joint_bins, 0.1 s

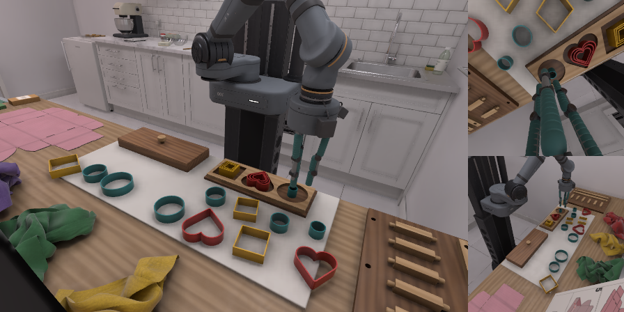R joints 7 -73 38 98 -12 50 42, 370 342 85, -1 1 -100, 18 -98 -1, 31. Torso joints 745. Camera 901 440 437, -76 -41 -50, -49 87 4

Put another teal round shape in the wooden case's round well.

117 144 136 110 124 140 119 83 128
